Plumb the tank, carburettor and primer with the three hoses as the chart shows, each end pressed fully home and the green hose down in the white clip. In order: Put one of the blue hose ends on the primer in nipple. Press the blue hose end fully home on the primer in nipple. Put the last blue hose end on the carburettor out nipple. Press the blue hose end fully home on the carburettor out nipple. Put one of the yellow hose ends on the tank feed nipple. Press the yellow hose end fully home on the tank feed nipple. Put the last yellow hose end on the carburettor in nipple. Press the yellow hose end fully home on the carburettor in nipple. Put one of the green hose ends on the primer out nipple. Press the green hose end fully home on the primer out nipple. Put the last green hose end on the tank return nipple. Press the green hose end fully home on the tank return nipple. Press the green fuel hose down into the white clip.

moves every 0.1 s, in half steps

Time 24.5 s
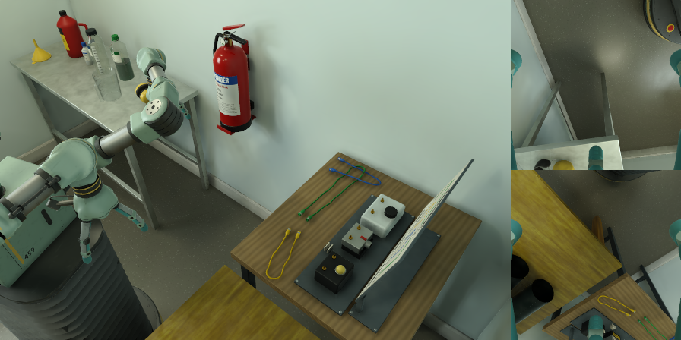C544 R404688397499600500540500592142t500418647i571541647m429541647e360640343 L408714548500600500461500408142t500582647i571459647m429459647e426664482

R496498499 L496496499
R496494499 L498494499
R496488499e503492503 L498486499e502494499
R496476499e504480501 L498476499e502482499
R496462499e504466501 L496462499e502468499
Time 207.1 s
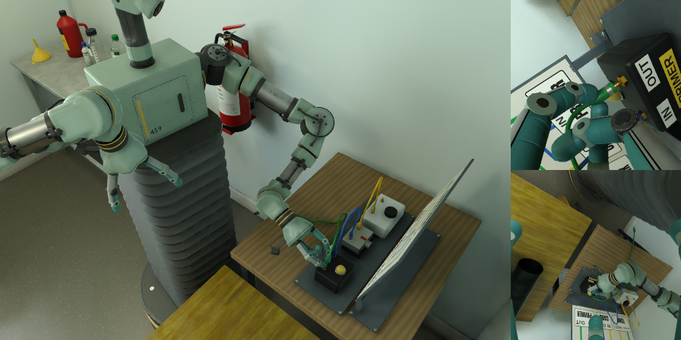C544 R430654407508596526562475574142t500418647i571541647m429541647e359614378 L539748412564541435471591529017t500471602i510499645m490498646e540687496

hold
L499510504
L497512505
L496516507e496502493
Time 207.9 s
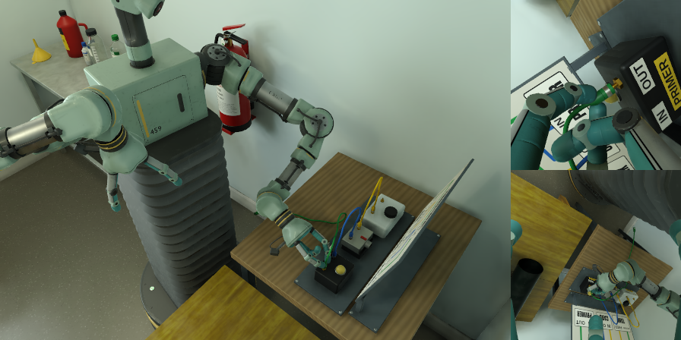C544 R430654407508596526562475574142t500418647i571541647m429541647e359614378 L539749412564541435471591529017t500471602i510498645m489496647e539687496

hold
Li482505490m519506489
Li513492499m486492499
Li513493498m487493498
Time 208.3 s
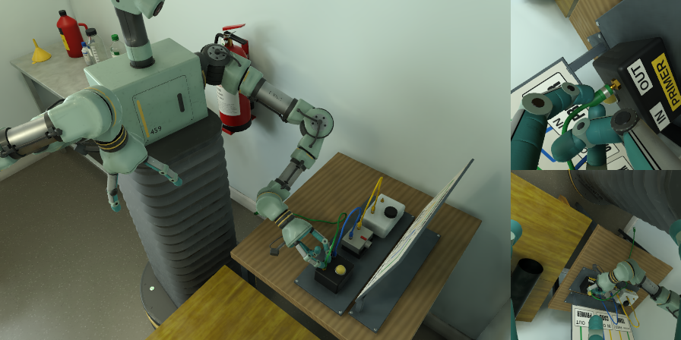C544 R430654407508596526562475574142t500418647i571541647m429541647e359614378 L539751412564541435471591529023t500471602i513494644m485493646e539687496

Li514494498m487494498
Li510494500m492495500
Li502497502m500498501
Li498499503m503500502
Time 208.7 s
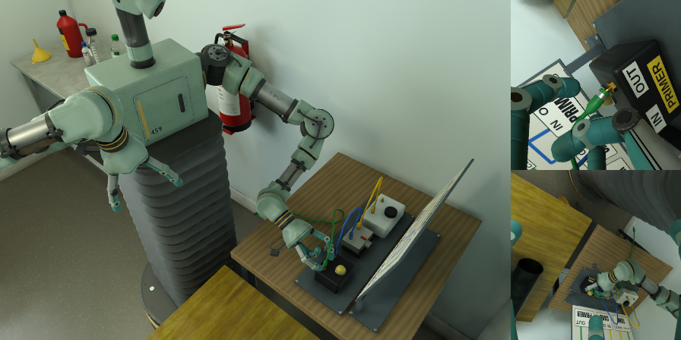C544 R430654407508596526562475574142t500418647i571541647m429541647e359614378 L539751412563542435471591530039t500471602i524488645m476488645e539688496

Li496500502m504501501
Lm503501501
hold
hold
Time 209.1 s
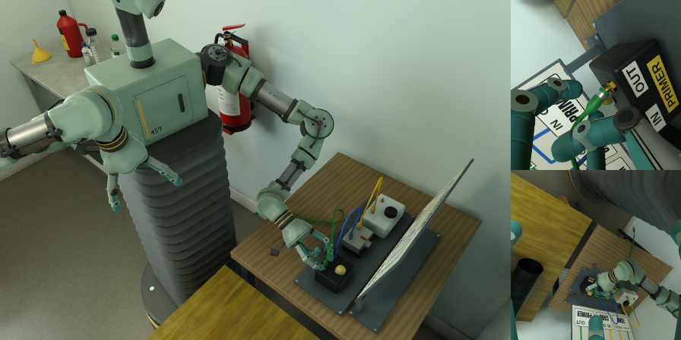C544 R430654407508596526562475574142t500418647i571541647m429541647e359614378 L539751412563542435470591530034t500471602i520489646m480489647e539688496

Li499500501
hold
hold
L498494506502500501500
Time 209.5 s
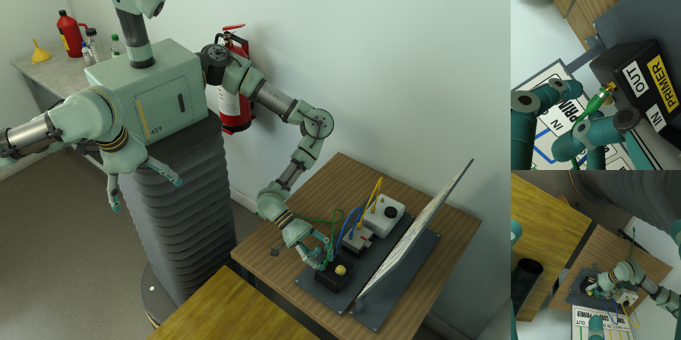C544 R430654407508596526562475574142t500418647i571541647m429541647e359614378 L539751412563542435471591530034t500471602i520488647m480489647e539688496

L500490508503500503500
L502486509505500503500
L502486509505502503500
L500488506503502503500
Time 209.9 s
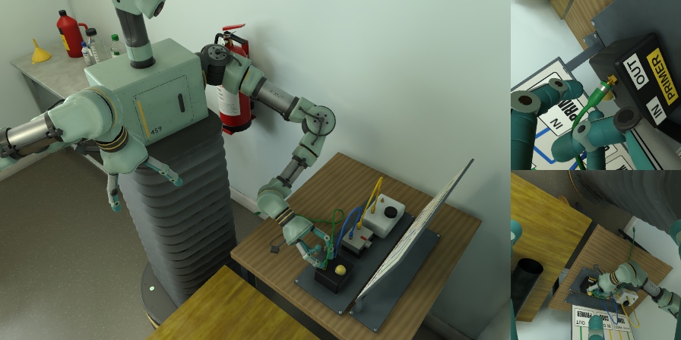C544 R430654407508596526562475574142t500418647i571541647m429541647e359614378 L539749414562545436469589532034t500471602i520489647m480489647e540686497

hold
L499496504
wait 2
Li492505500m508504500
Li480512493m520511493
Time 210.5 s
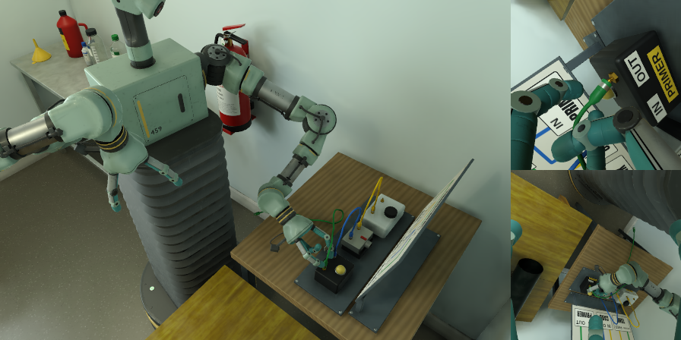C544 R430654407508596526562475574142t500418647i571541647m429541647e359614378 L539749414562545436468589533032t500471602i518489647m481489647e541685497

Li481511493m519511493
hold
Li483508490m519510489
Li481508488m522510487
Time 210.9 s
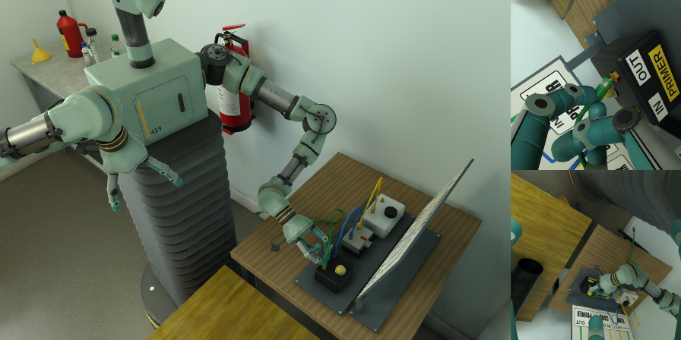C544 R430654407508596526562475574142t500418647i571541647m429541647e359614378 L539748414562545436469589532015t500471602i509498645m491497645e541685497

Li481507489m521509488
Li481505489m519506488
Lm519506489
hold
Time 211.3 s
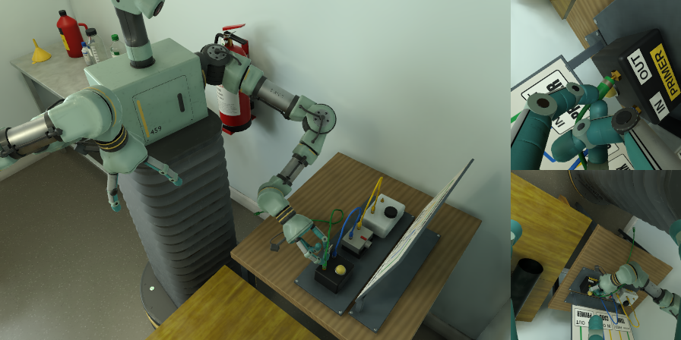C544 R430654407508596526562475574142t500418647i571541647m429541647e359614378 L539748414562545436469589532014t500471602i509500645m493499645e541685497

hold
L499506502502500499500
L500506500508500494500
L499506496511500489500
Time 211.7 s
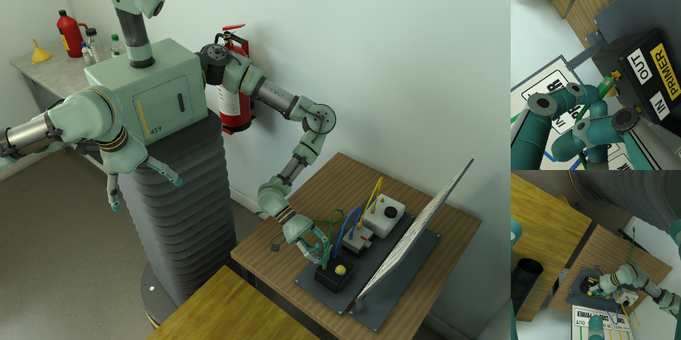C544 R430654407508596526562475574142t500418647i571541647m429541647e359614378 L539748414563544436470590533014t500471602i509499644m492499645e541685497

L500508494516500488500
L499514496513500489500
L498518499510500492500
L497524503e490508485
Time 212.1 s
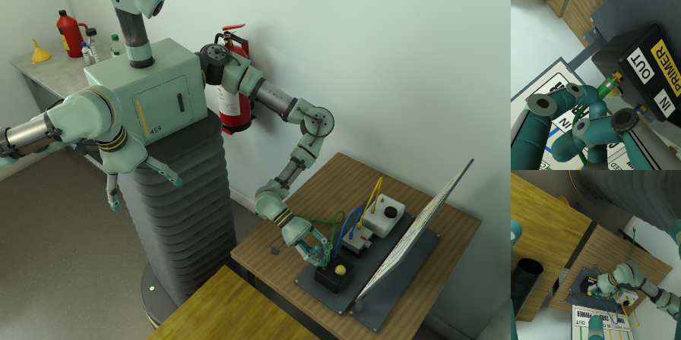C544 R430654407508596526562475574142t500418647i571541647m429541647e359614378 L539748412566544439477589539014t500471602i508498645m492498645e539686494

L497526505
L498528508
L500526508
hold
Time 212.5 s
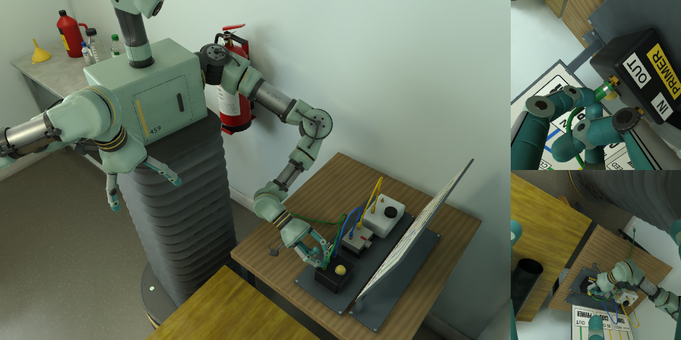C544 R430654407508596526562475574142t500418647i571541647m429541647e359614378 L538750412566543439478589539017t500471602i507494645m492493647e539686493

hold
hold
hold
hold
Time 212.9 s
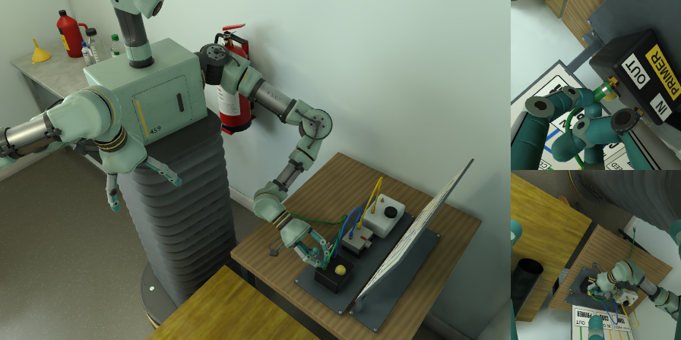C544 R430654407508596526562475574142t500418647i571541647m429541647e359614378 L538750412566543439478589539017t500471602i507494645m492492647e538687493

L501520511
hold
L501520513
hold
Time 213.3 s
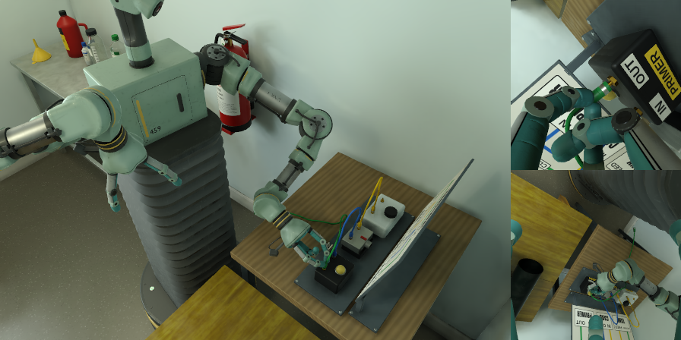C544 R430654407508596526562475574142t500418647i571541647m429541647e359614378 L538750413566543439478589539018t500471602i507493645m492492647e539687493

hold
hold
hold
hold
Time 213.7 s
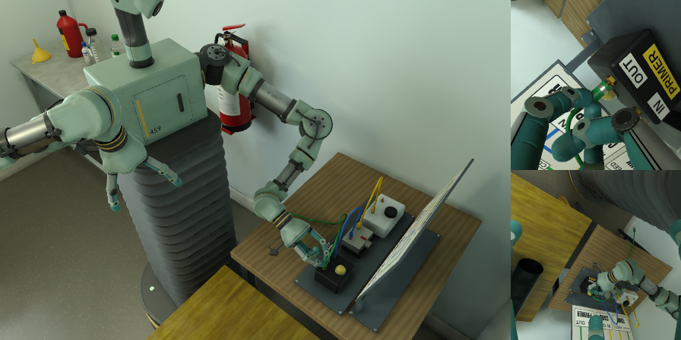C544 R430654407508596526562475574142t500418647i571541647m429541647e359614378 L538750413566543439478589539018t500471602i507493646m492492647e539687493

hold
hold
hold
L500522508
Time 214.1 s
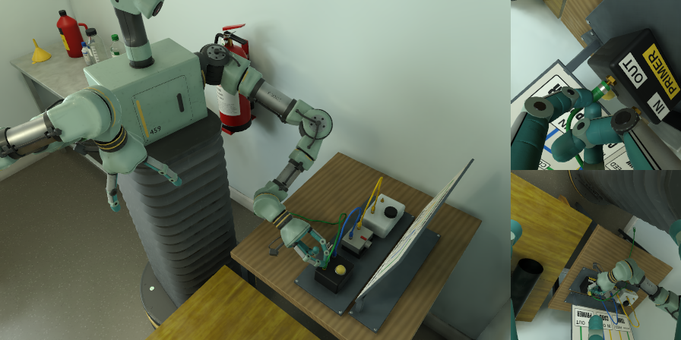C544 R430654407508596526562475574142t500418647i571541647m429541647e359614378 L538750413566543439478589539018t500471602i507492646m492492647e539687493

L499528510
L496536514
L494542515
L494546515
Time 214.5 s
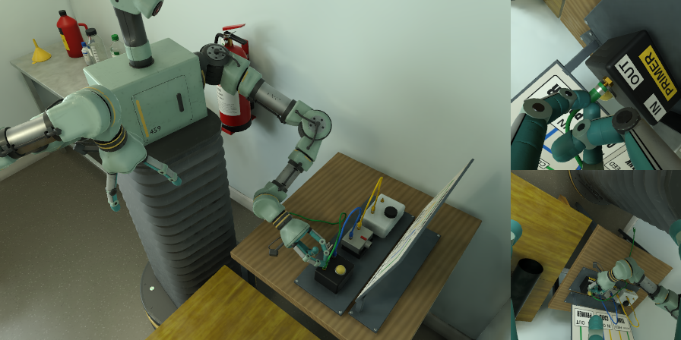C544 R430654407508596526562475574142t500418647i571541647m429541647e359614378 L538751414567542439479590538021t500471602i507488646m492490647e538688494

L494544513
L497536510
L499534510
L499532510507498506500
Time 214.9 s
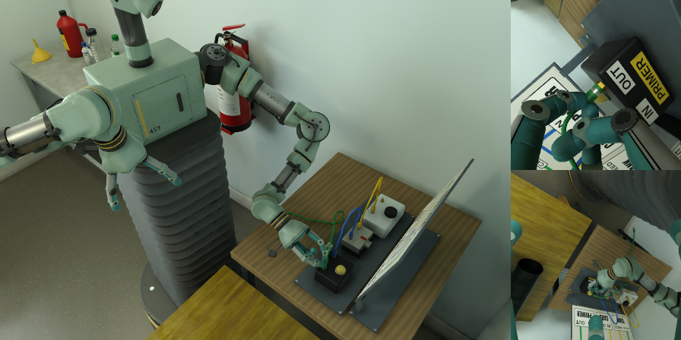C544 R430654407508596526562475574142t500418647i571541647m429541647e359614378 L537753414567541438480590538024t500471602i507485647m491488647e537690494

hold
hold
hold
L502530509
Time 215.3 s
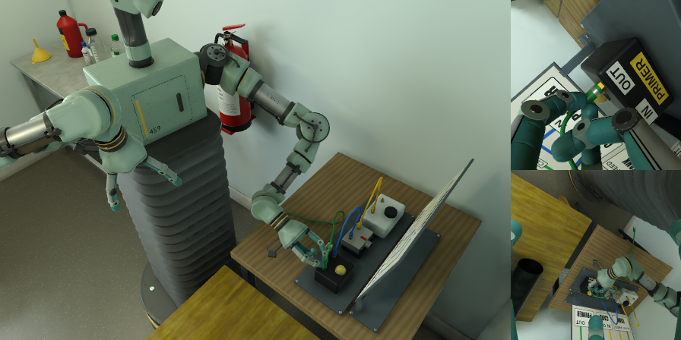C544 R430654407508596526562475574142t500418647i571541647m429541647e359614378 L537753414568541439480590538024t500471602i507485647m491487647e537690494

L502524507e500494494
L505514505
L508502502
L511490499
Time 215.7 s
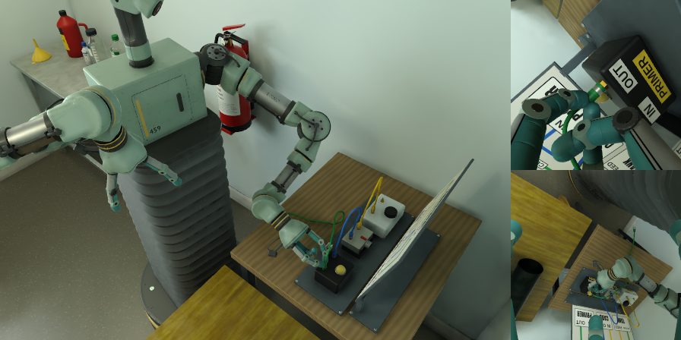C544 R430654407508596526562475574142t500418647i571541647m429541647e359614378 L538752414567542439479590539020t500471602i507489646m492492647e538689493

L511486497
L509486498
L506492500
hold
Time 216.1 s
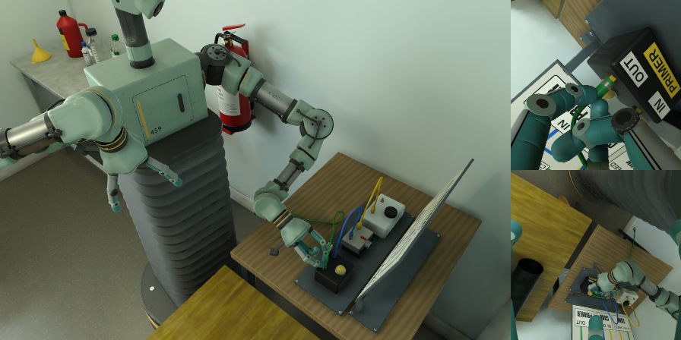C544 R430654407508596526562475574142t500418647i571541647m429541647e359614378 L539750413566544440477589540014t500471602i509498645m493500645e539687494

hold
hold
L503500505
Li499499497m499498499
Li513492498m487492499
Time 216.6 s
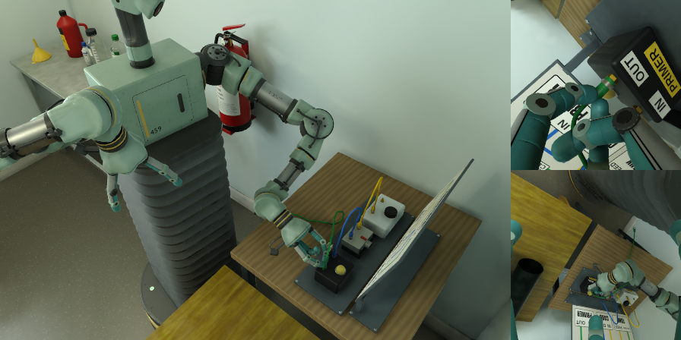C544 R430654407508596526562475574142t500418647i571541647m429541647e359614378 L539750413566545440477589540015t500471602i510498644m493500644e539686494

hold
Li513493497m486493499
Li508494502m491493502
Li502497504m497495503
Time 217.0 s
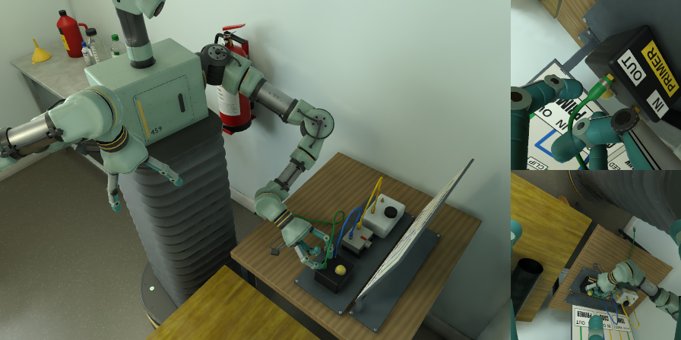C544 R430654407508596526562475574142t500418647i571541647m429541647e359614378 L539750413566545440477588540036t500471602i523489643m478491644e539686494

Li498498504m501497503
Li496500502
hold
Lm501500500
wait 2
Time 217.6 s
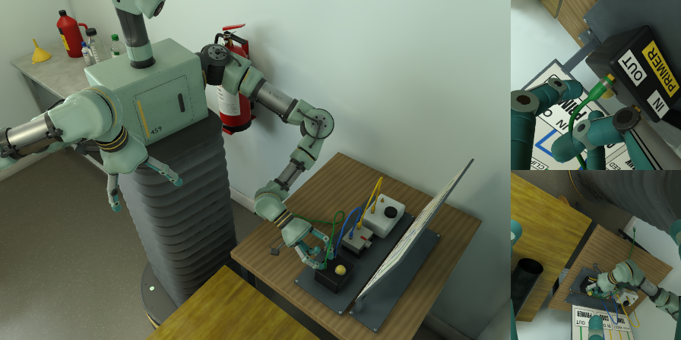C544 R430654407508596526562475574142t500418647i571541647m429541647e359614378 L539750413566545440477588540034t500471602i520489646m480489646e539686494

L495496505
L491494510e501496496
L480490520501500502500
L473486532503498505500
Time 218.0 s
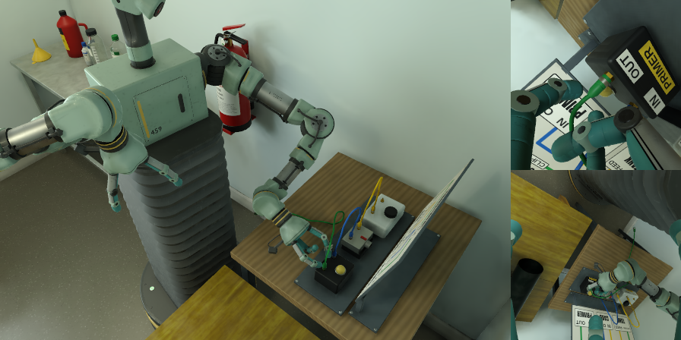C544 R430654407508596526562475574142t500418647i571541647m429541647e359614378 L537749415566546440476588541034t500471602i520489646m480489646e539686494

L460484549507496514500
L450482569511492522500e512500532
L441482588516488533500e516496540
L437484603520484541500e521490545
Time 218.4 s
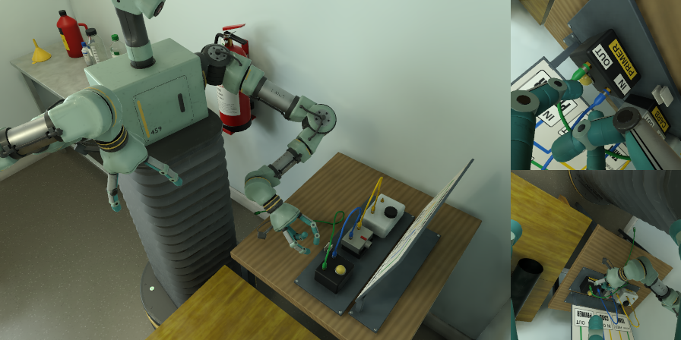C544 R430654407508596526562475574142t500418647i571541647m429541647e359614378 L528747427561559447462581545034t500471602i520489646m480489646e541686499

L435486611524482548500e522486547
L436486615527482553500e522478547
L438492616527480553500e522476547
L439500612528480551500
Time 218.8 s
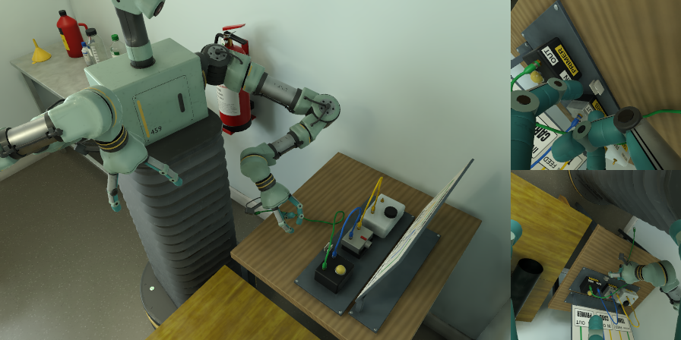C544 R430654407508596526562475574142t500418647i571541647m429541647e359614378 L517746447545582463435558550034t500471602i520489646m480489646e545684508

L442512607526482549500
L446524601524482548500
L449536598523484546500
L450544592521484543500
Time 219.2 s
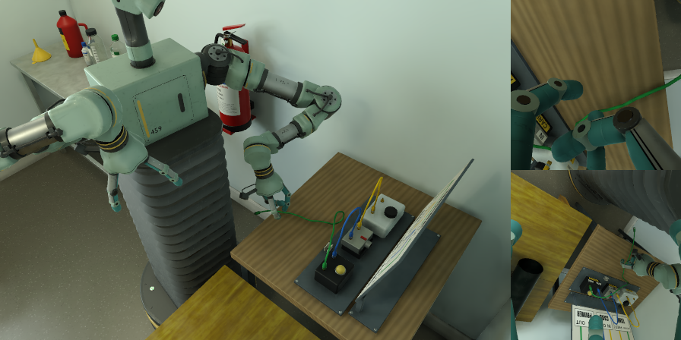C544 R430654407508596526562475574142t500418647i571541647m429541647e359614378 L507751464523595480418530549034t500471602i520489646m480489646e547682518

L451548590522486541500
L451550588520484541500
L454550587520486541500
L457548584519486538500
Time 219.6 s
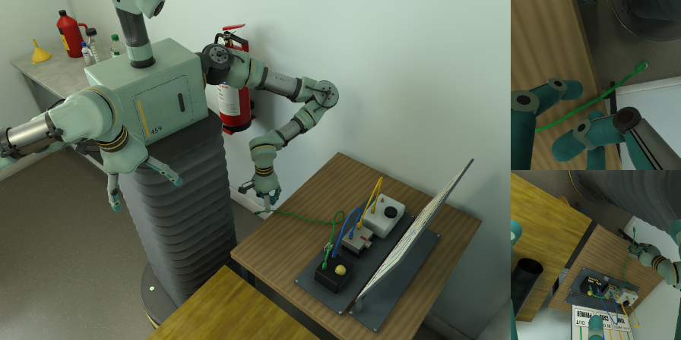C544 R430654407508596526562475574142t500418647i571541647m429541647e359614378 L498760480500600493410503543034t500471602i520489646m480489646e547685530

L461542574518488534500
L467534561515490529500
L475524545511492522500
L484516529507494514500
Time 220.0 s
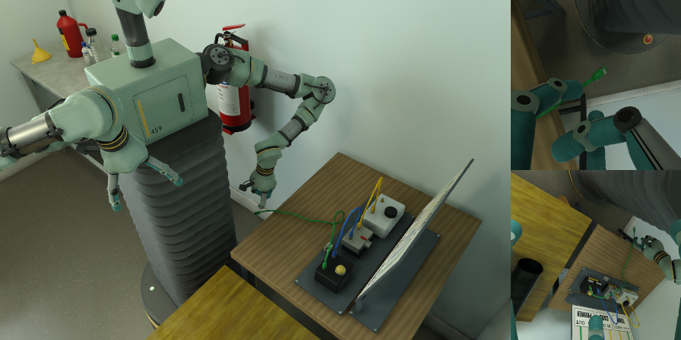C544 R430654407508596526562475574142t500418647i571541647m429541647e359614378 L492766490484599500408485537034t500471602i520489646m480489646e546686539

L491508516
hold
hold
hold
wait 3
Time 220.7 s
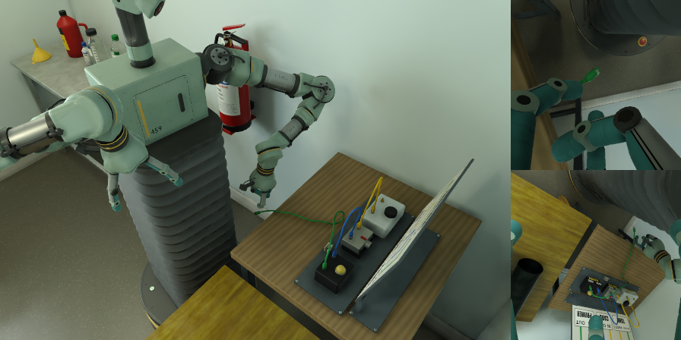C544 R430654407508596526562475574142t500418647i571541647m429541647e359614378 L492767491482598501408483536034t500471602i520489646m480489646e545686541

L496498501
hold
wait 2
L498502501499502498500
L498510501494506492500
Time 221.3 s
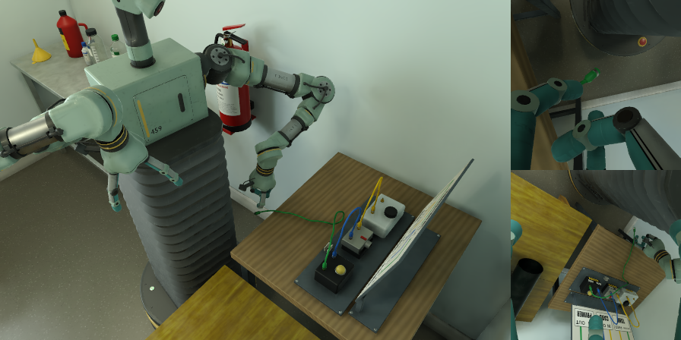C544 R430654407508596526562475574142t500418647i571541647m429541647e359614378 L492767491482598501408483536034t500471602i520489646m480489646e545686541

L493522504490512483500
L490532506484516475500e484536491
L486538505481520470500
L487540503479520470500
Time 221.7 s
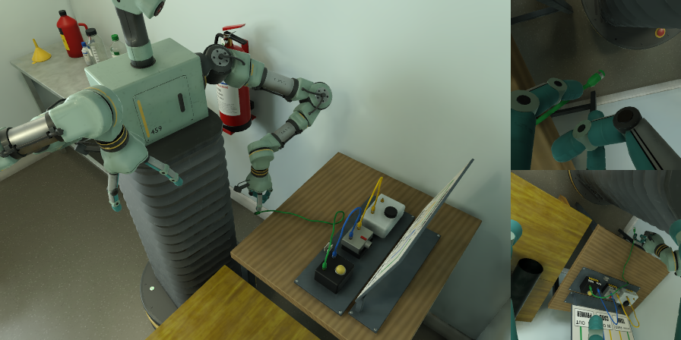C544 R430654407508596526562475574142t500418647i571541647m429541647e359614378 L491773491494600494411497545034t500471602i520489646m480489646e543692540

L489538503483518472500
L491534504485512479500
L495522503491508487500
L498510501
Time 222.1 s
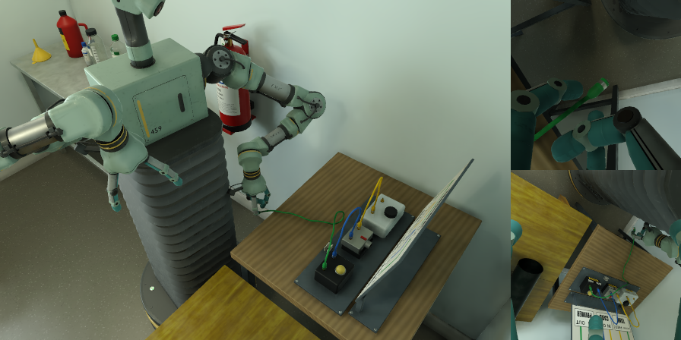C544 R430654407508596526562475574142t500418647i571541647m429541647e359614378 L490779491507599485416513552034t500471602i520489646m480489646e539699540

L499502502499502498500
hold
hold
L498496501
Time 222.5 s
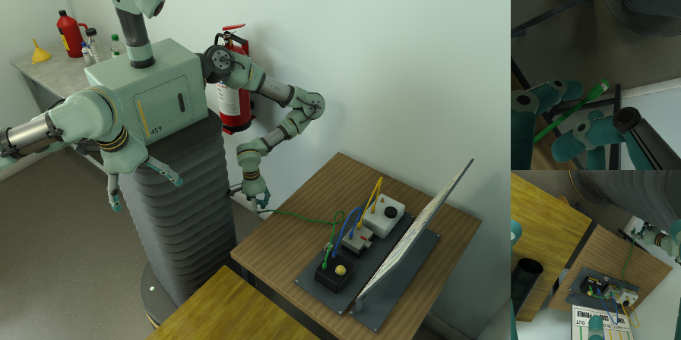C544 R430654407508596526562475574142t500418647i571541647m429541647e359614378 L490779491508599485416515553034t500471602i520489646m480489646e538700540

hold
hold
hold
hold
hold
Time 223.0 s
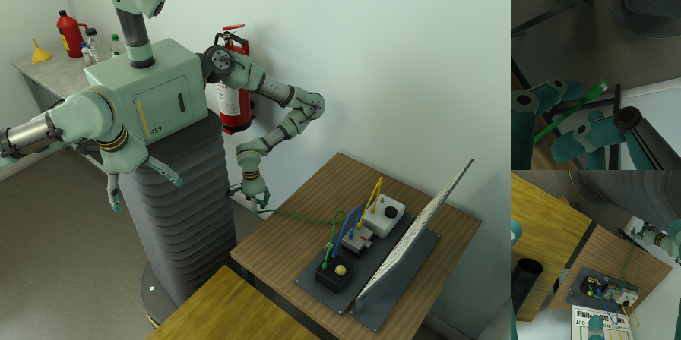C544 R430654407508596526562475574142t500418647i571541647m429541647e359614378 L489779491508599485416514553034t500471602i520489646m480489646e538700540

hold
hold
hold
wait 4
Li491505500m509505500
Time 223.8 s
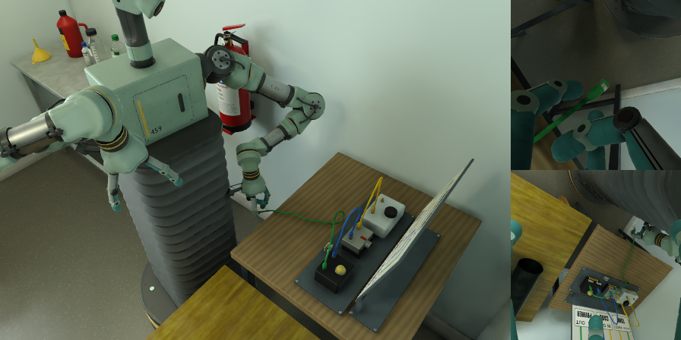C544 R430654407508596526562475574142t500418647i571541647m429541647e359614378 L489779491508599485416515553034t500471602i520489646m480489646e538700540

Li481511495m520511494
Li481511493m519511493
hold
hold
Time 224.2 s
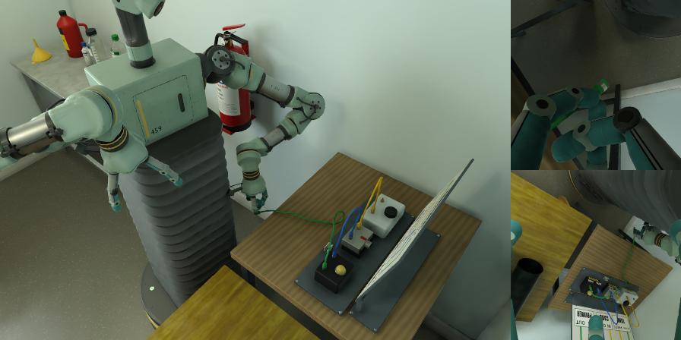C544 R430654407508596526562475574142t500418647i571541647m429541647e359614378 L489779491508599485416515553011t500471602i506499643m494499643e538700540

Li493502497
hold
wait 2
Li514489504m486489504
hold
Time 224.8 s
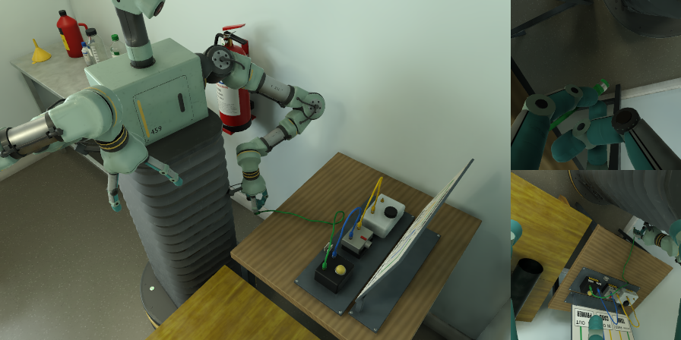C544 R430654407508596526562475574142t500418647i571541647m429541647e359614378 L489779491508599485416514553019t500471602i511495645m489495645e538700540

hold
Li506496501
hold
hold
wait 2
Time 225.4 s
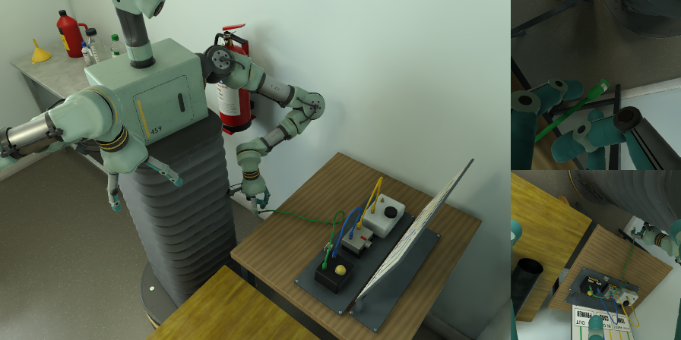C544 R430654407508596526562475574142t500418647i571541647m429541647e359614378 L489779491508599485416515553034t500471602i520489647m480489647e538700540

hold
hold
L499500502496502501500
L501500504493508502500
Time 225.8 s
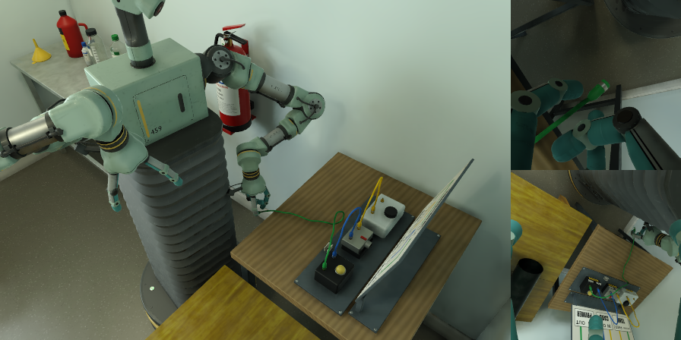C544 R430654407508596526562475574142t500418647i571541647m429541647e359614378 L489779491507598484416515553034t500471602i520489647m480489647e538700541

L502502507486516505500
L502502507479522507500
L504502509475528510500
L504502509470530511500
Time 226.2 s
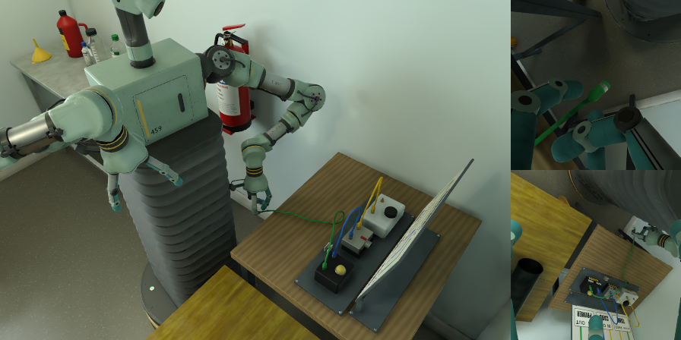C544 R430654407508596526562475574142t500418647i571541647m429541647e359614378 L490780492500596472423518562034t500471602i520489647m480489647e539696548

L504502509470532511500
L504502509470532511500
L504502507470532511500
L502502509472532511500
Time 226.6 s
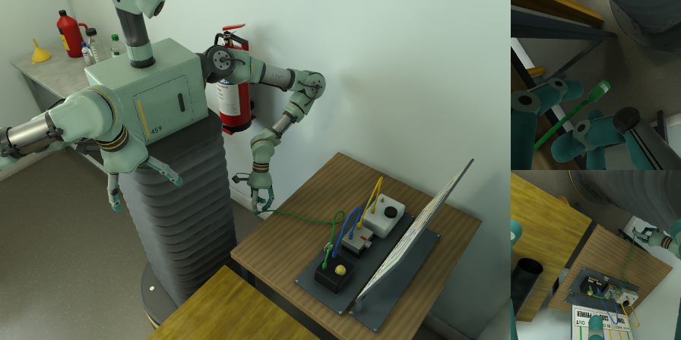C544 R430654407508596526562475574142t500418647i571541647m429541647e359614378 L491780493488589457435526571034t500471602i520489647m480489647e540689557

L500504506474530512500
L498504506477524510500
L498508501484516506500
L495510497491510504500
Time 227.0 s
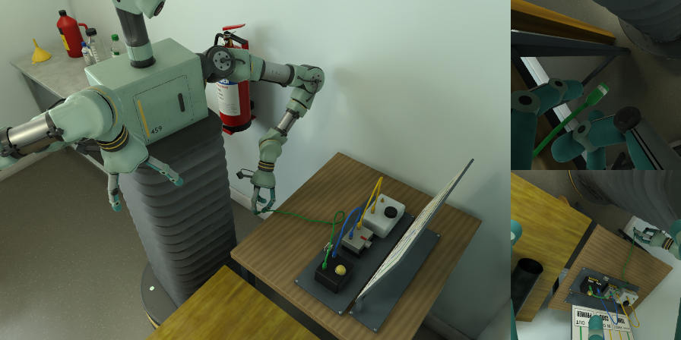C544 R430654407508596526562475574142t500418647i571541647m429541647e359614378 L491782493477583448443532576034t500471602i520489647m480489647e539686562

L496510493
L495508495
L497504497
hold
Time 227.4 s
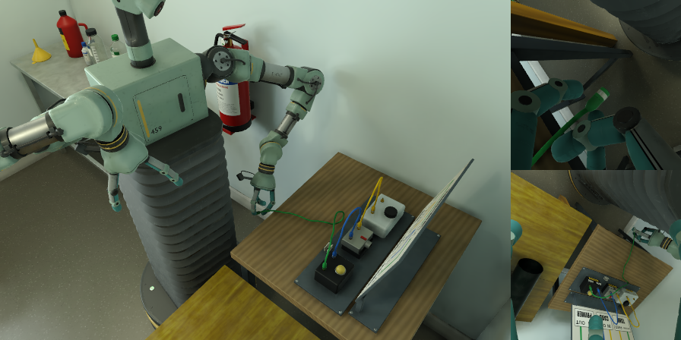C544 R430654407508596526562475574142t500418647i571541647m429541647e359614378 L490783492476582448444532577034t500471602i520489647m480489647e539687561

hold
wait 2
L499498502500498500500
L499500502499496502500e504498493
L501502502501494502500e502500494
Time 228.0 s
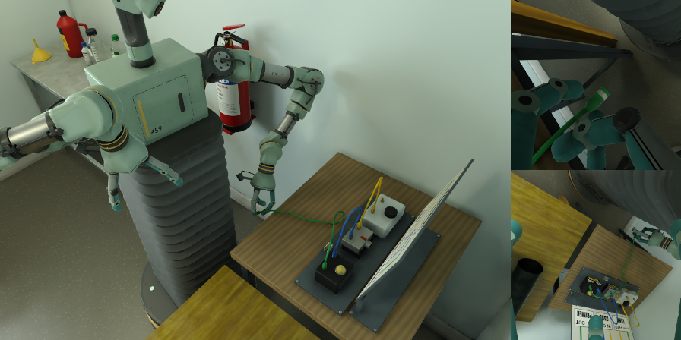C544 R430654407508596526562475574142t500418647i571541647m429541647e359614378 L490783492476582448444532576034t500471602i520489647m480489647e539687561

L502502501501492504500
L501502502
L499502502501494502500
hold
